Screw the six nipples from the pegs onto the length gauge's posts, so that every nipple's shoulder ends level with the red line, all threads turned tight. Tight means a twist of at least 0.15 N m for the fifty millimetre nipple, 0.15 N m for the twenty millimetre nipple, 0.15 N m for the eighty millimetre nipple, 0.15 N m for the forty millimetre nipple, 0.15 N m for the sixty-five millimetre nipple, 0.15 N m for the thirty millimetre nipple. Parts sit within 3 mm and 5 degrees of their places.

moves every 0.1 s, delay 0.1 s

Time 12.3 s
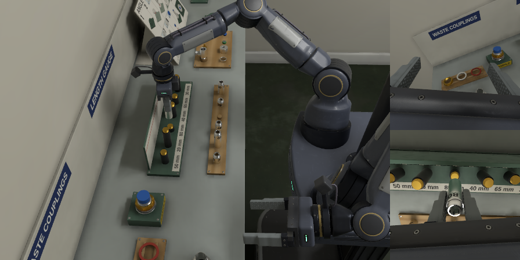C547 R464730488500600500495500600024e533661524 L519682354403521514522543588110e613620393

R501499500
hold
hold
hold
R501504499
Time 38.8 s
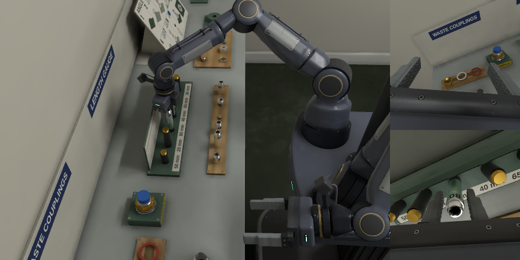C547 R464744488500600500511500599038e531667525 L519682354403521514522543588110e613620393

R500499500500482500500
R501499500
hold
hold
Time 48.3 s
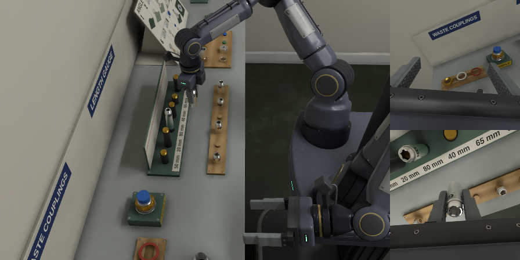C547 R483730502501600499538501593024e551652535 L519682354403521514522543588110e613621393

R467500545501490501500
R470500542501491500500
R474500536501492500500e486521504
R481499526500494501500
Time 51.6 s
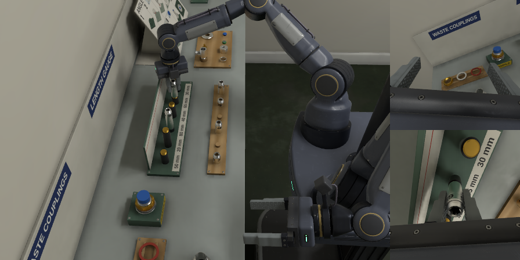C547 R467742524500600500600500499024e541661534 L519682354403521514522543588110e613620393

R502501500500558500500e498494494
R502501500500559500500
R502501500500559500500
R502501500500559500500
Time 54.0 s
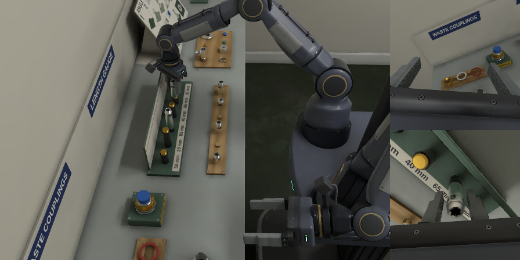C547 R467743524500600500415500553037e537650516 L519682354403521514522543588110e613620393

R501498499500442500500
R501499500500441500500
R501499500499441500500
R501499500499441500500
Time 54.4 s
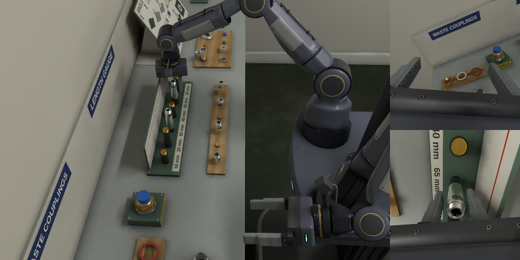C547 R467743524500600500404500473037e538652521 L519682354403521514522543588110e613620393

R501499500500441500500
R501500499500441500500
R501499499500441500500
R500499500500441500500e502509512
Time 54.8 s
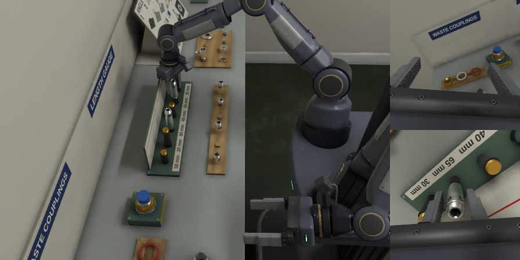C547 R467743524500600500466500406037e539654526 L519682354403521514522543588110e613620393

R501499500500442500500
R501499500500443500500
R501499499500442500500
R501499500500442500500
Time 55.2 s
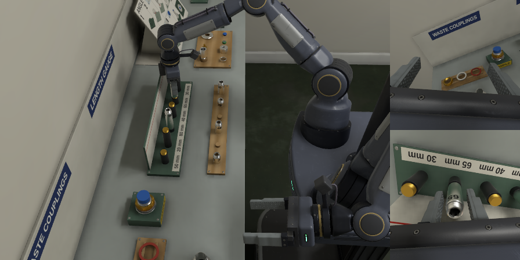C547 R467743524500600500537500407037e540657530 L519682354403521514522543588110e613620393

R500499500500441501500
R501499500500442501500e502509511
R501499499500442500500
R501499500500442500500
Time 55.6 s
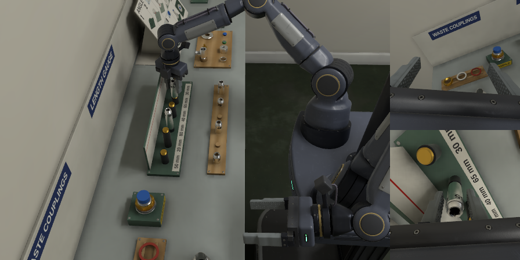C547 R467743524500600500597500474037e541661534 L519682354403521514522543588110e613620393

R500499500500441500500
R501500499500441500500
R501499499500442500500e501510508
R501499500500442501500
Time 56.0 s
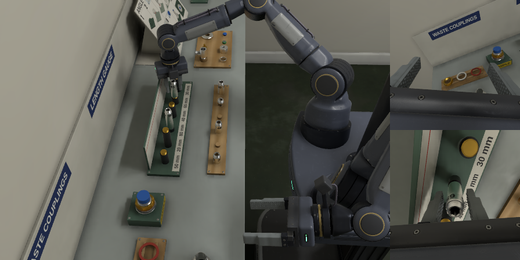C547 R467743524500600500584500555037e541664537 L519682354403521514522543588110e613620393

R501499500500441501500
R501500499500445500480
R501499499500462500500
R501499500500483500500
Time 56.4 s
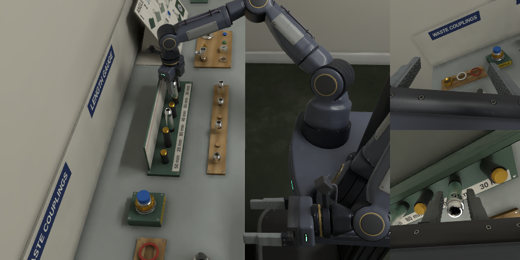C547 R467743524500600500526500597037e542667539 L519682354403521514522543588110e613620393

hold
hold
hold
hold
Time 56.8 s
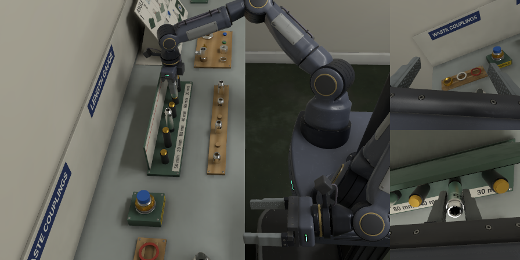C547 R467743524500600500522500598024e542667539 L519682354403521514522543588110e613620393

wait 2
R500499499500523500500e499500499
R500499499500547500500
R501499499500557500500
R501499499500559500500
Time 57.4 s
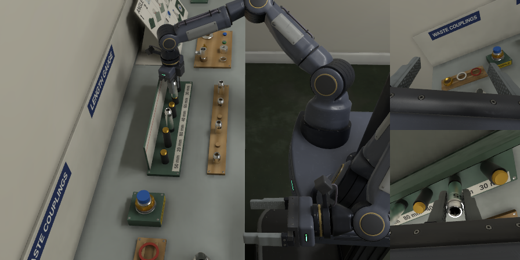C547 R467743524500600500567500574024e542665538 L519682354403521514522543588110e613620393

R501499500500559500500
R501499500500559500500e499494494
R501499500500559500500
R501499500500559500500
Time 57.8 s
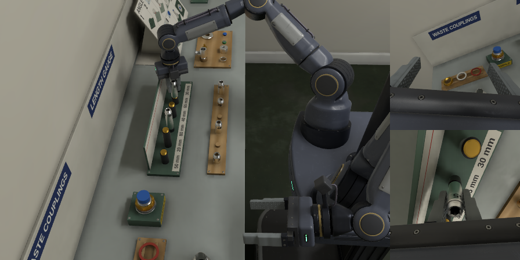C547 R467743524500600500600500510024e541662535 L519683354403521514522543588110e613620393

R501499500500558500500
R501499500500559500500
R502499500500559500500
R502499500500559500500e498494493
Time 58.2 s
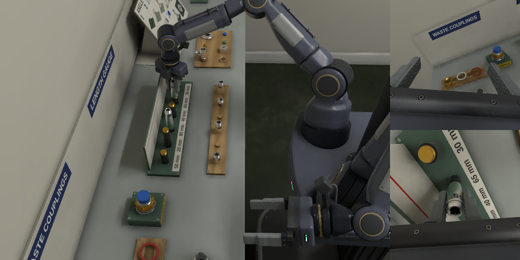C547 R467743524500600500567500426024e541658531 L519682354403521514522543588110e613620393

R502499499500559500500
R502499499500559500500
R502499499500558500500
R502499499500558500500
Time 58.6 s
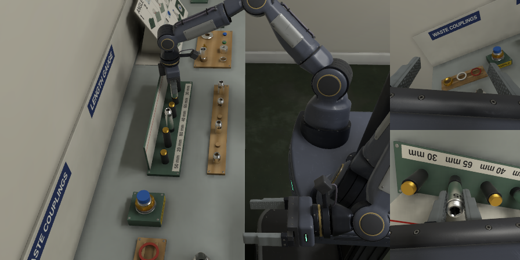C547 R467743524500600500489500401024e540655527 L519682354403521514522543588110e613620393

R502499499500558500500
R502499499500558500500e498496492
R502499499500559500500
R502499498500558500500
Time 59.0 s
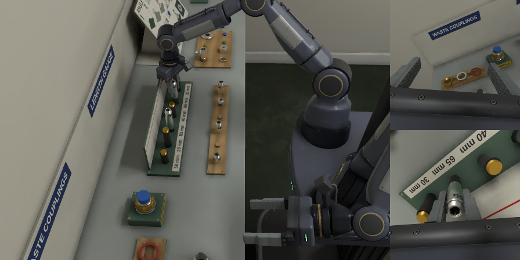C547 R467743524500600500426500433024e539653523 L519682354403521514522543588110e613620393

R502499498500559500500
R502499498500558500500
R502499498500558500500
R501499498500559500500
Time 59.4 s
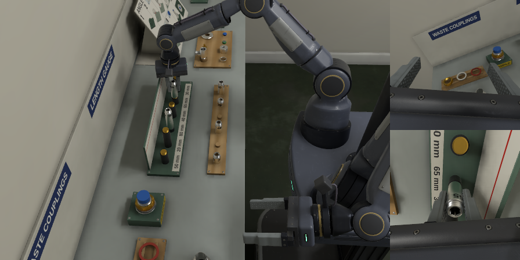C547 R467743524500600500402500521024e537651518 L519682354403521514522543588110e613620393

R501499498500559500500e497497489
R501499498500555500513
R501499498500536500500
R501499498500513500500
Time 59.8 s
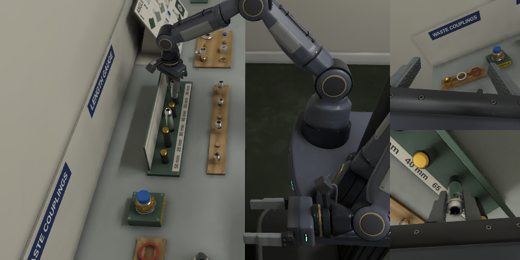C547 R467743524500600500438500578024e536650514 L519682354403521514522543588110e613620393

R501499498500481500500
R501499499500456500500
R501499500500443500500
R501499500500442500500
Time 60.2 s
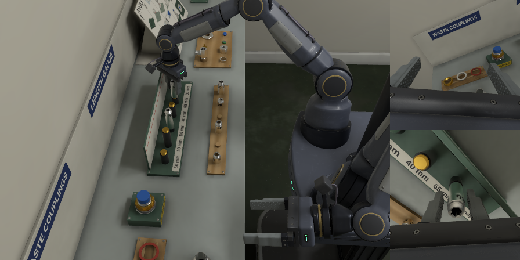C547 R467743524500600500410500544037e537650516 L519682354403521514522543588110e613620393

R501499500500441500500
R501500500500441500500e503507515
R501500500500441500500
R500499500500442500500
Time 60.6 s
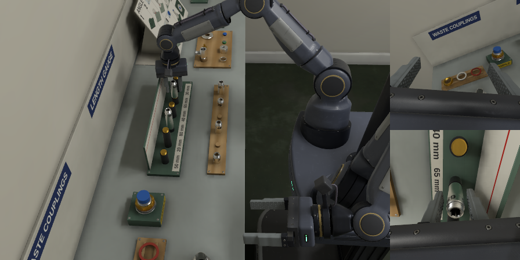C547 R467743524500600500404500472037e538652522 L519682354403521514522543588110e613620393

R501499500500441500500
R501499500500442500500
R501499499500442500500
R500499499500442500500e501508512
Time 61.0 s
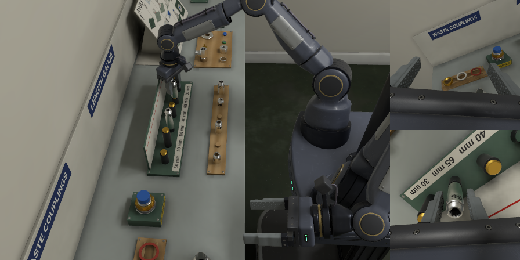C547 R467743524500600500457500410037e539655526 L519682354403521514522543588110e613620393

R501500500500442500500
R501499500500442500500
R501499499500441500500
R501499500500442500500
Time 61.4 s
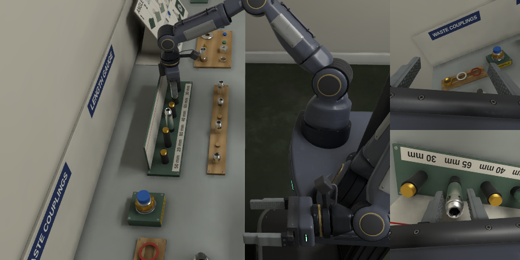C547 R467743524500600500537500407037e540658530 L519682354403521514522543588110e613620393

R501500500500441500500e501510510
R501499500500442500500
R501499500500442500500
R501499499500442500500
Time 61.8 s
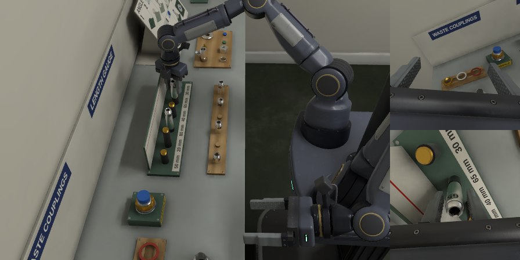C547 R467743524500600500597500476037e541661534 L519682354403521514522543588110e613620393

R501500499500442500500
R501499500500442500500e501510509
R501499500500441501500
R500499500500443501500
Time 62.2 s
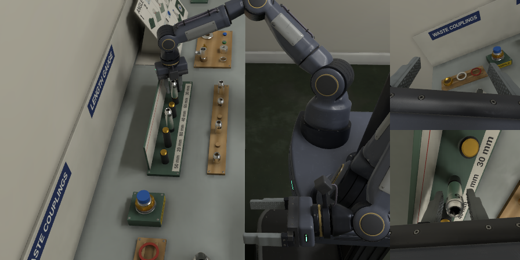C547 R467743524500600500589500546037e542665537 L519682354403521514522543588110e613620393

R501499499500441500500
R501499499500446500480
R500499500500464500500e500508505
R501499500500483500500
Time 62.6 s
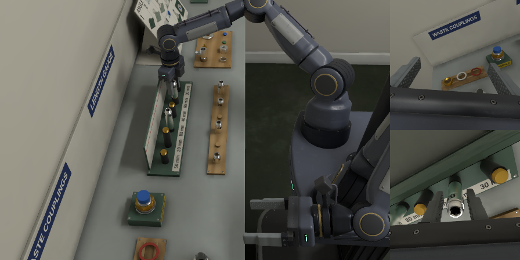C547 R467743524500600500530500595037e542667539 L519682354403521514522543588110e613620393

R501500500500495500500
hold
hold
hold
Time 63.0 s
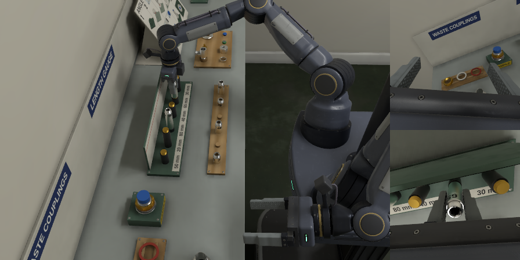C547 R467743524500600500522500598024e542668540 L519682354403521514522543588110e612620393

R501499499500500500492
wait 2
R501499499500523500500
R501499499500547500500
R501499499500557500500
R501499499500558500500
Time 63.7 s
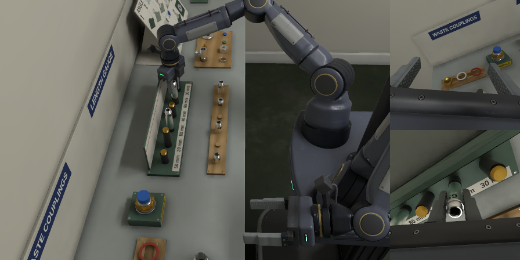C547 R467743524500600500574500567024e542665538 L519682354403521514522543588110e612620393

R501499499500559500500e499494494
R501499499500560500500
R501499499500558500500
R501499499500559500500
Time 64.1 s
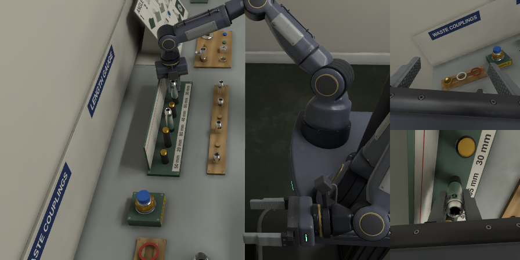C547 R467743524500600500600500499024e541662535 L519682354403521514522543588110e613620393

R501499499500559500500
R501499499500559500500e498494493
R501499499500559500500
R501499499500558500500
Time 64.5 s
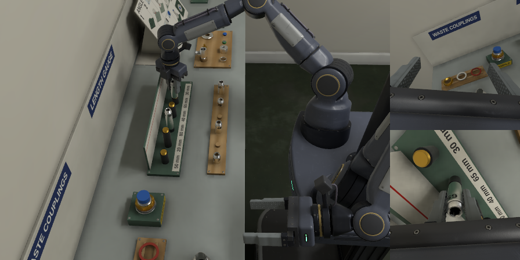C547 R467743524500600500567500426024e541659532 L519682354403521514522543588110e613620393

R501499499500559500500
R501499499500558500500
R501499499500559500500
R501499499500559500500e498495492
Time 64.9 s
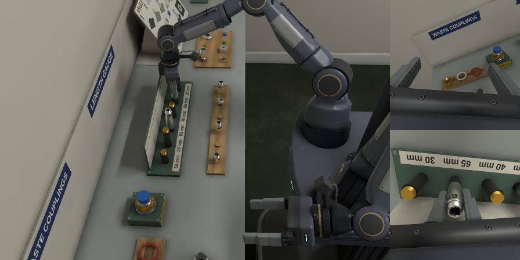C547 R467743524500600500489500401024e540655527 L519682354403521514522543588110e613620393

R501499499500559500500
R501499499500558500500
R501499499500559500500
R501499499500558500500
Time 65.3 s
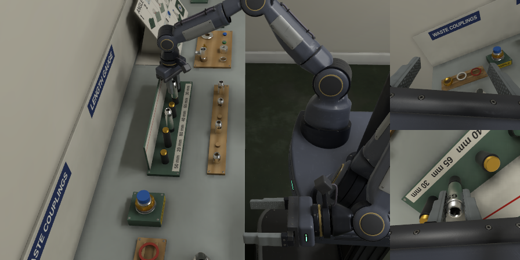C547 R467744524500600500419500441024e539653523 L519682354403521514522543588110e613620393

R501499499500559500500
R501499499500558500500e498497490
R501499498500558500500
R501499498500558500500
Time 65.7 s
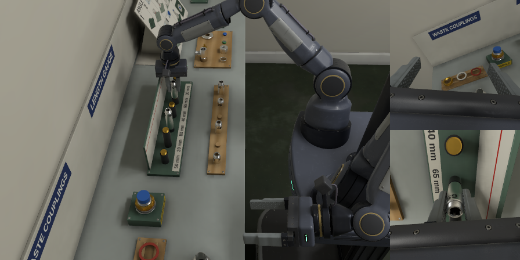C547 R467744524500600500405500530024e537651518 L519682354403521514522543588110e613621393

R501499499500558500500
R501499499500556500513
R501499499500537500500
R501499499500513500500
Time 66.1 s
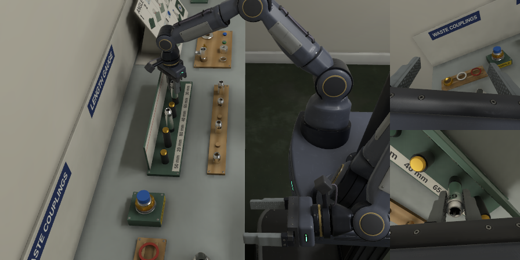C547 R467744524500600500440500580030e536650513 L519682354403521514522543588110e613620393

R501499500500482500500
R501500500500457500500
R501499500500444500500e503504516
R501499500500441500500
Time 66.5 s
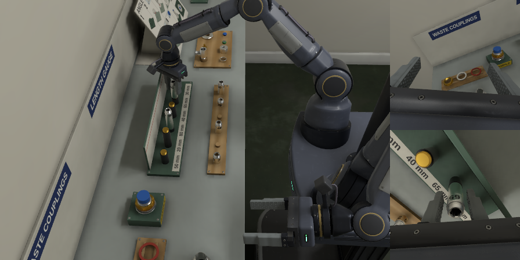C547 R467744524500600500410500544037e537651516 L519682354403521514522543588110e613620393

R501499501500441500500
R501500500500442500500
R501499499500442500500
R501499499500442500500
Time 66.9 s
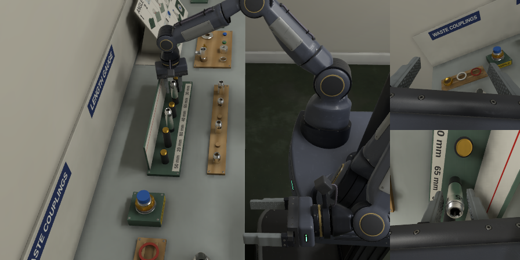C547 R467744524500600500411500454037e538652521 L519682354403521514522543588110e612620393

R501499499500441500500
R501500500500441500500e502509514
R501499500500442500500
R501499500500441500500
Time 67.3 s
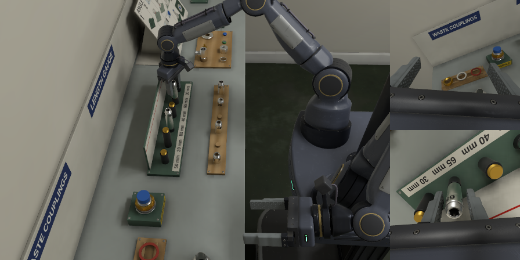C547 R467744524500600500465500406037e539655527 L519682354403521514522543588110e613620393

R501499500500441500500
R501500500500442500500
R500499500500441500500
R501499499500441500500e501510510
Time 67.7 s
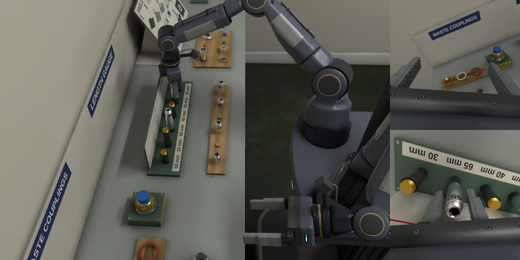C547 R467744524500600500556500417037e540658530 L519682354403521514522543588110e613620393

R501499499500443500500
R501499500500442500500
R501499500500442500500
R501499500500441500500
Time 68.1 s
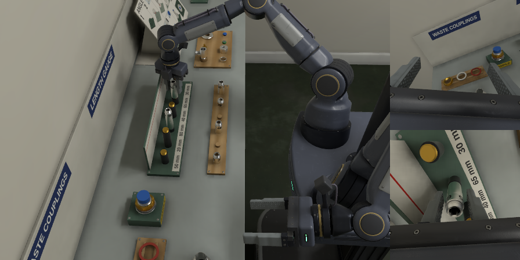C547 R467744524500600500597500475037e541661534 L519682354403521514522543588110e613620393

R501499500500442500500e501510509
R501499500500442501500
R501500499500440501500
R501499499500441500500
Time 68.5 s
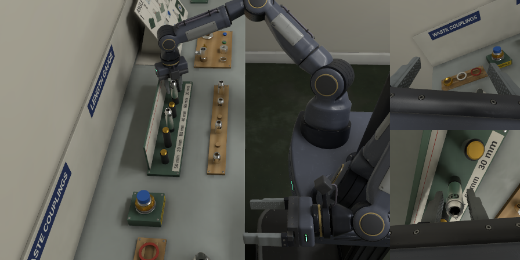C547 R467744524500600500583500555037e542665537 L519682354403521514522543588110e613620393

R501499499500441500500
R500499500500446500480e500510507
R500499500500463500500
R501500500500483500500
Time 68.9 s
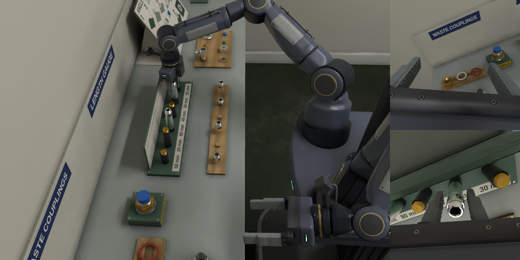C547 R467744524500600500526500597037e542668540 L519682354403521514522543588110e613620393

hold
R501499499
hold
hold
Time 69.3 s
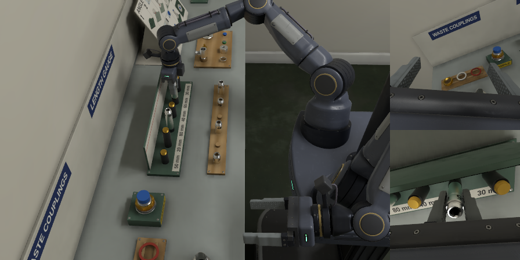C547 R467744524500600500522500598025e542668540 L519682354403521514522543588110e613620393

R500498499500500501492
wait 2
R500498499500523500500
R500498499500546500500
R501498499500559501500
R501498499500559500500e500492494
